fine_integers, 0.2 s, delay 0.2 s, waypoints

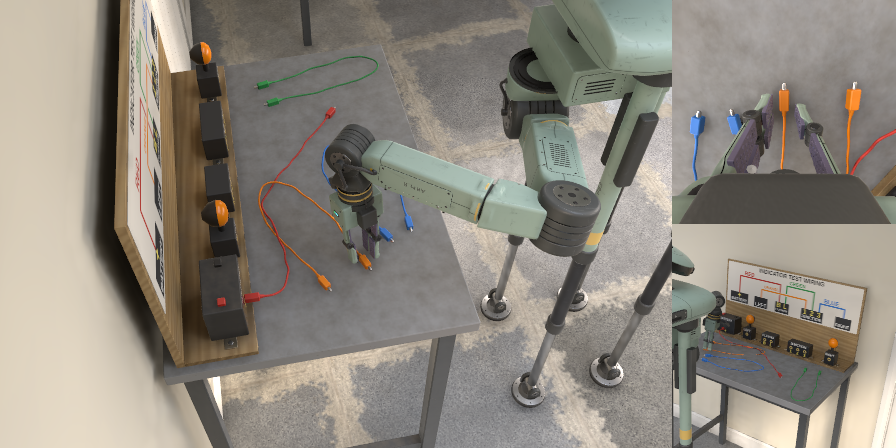R 611 171 872, -5 12 -99, 94 34 0, 28. Base. Camera 763 974 1963, -8 -62 -78, -98 17 -3
61116,17105,87168,-17427,-24796,-1126,2799,0,0,0

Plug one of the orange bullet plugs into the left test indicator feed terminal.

61096,17101,86018,-17476,-24778,-1146,1,36,5,-3
